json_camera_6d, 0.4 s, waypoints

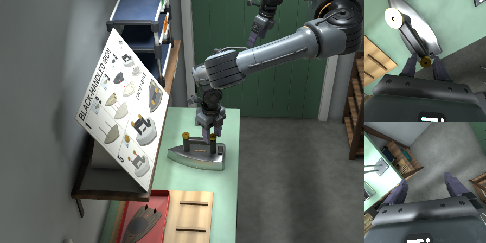R 316 -349 2122, -21 71 67, 55 -47 69, 94. L 110 54 1829, 6 75 66, 76 -46 45, 42. Base. Camera 2178, -6 -75 -66
{"right": {"position": [0.316, -0.349, 2.122], "rotation": [-0.805, -0.515, 0.294, 0.553, -0.474, 0.686], "gripper": 0.094}, "left": {"position": [0.110, 0.054, 1.829], "rotation": [-0.643, -0.477, 0.599, 0.763, -0.465, 0.450], "gripper": 0.042}, "base": [0.000, 0.000, 0.000]}

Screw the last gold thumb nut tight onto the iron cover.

{"right": {"position": [0.316, -0.349, 2.122], "rotation": [-0.805, -0.515, 0.294, 0.553, -0.474, 0.686], "gripper": 0.094}, "left": {"position": [0.109, 0.043, 1.815], "rotation": [-0.657, -0.473, 0.587, 0.752, -0.465, 0.468], "gripper": 0.070}, "base": [0.000, 0.000, 0.000]}
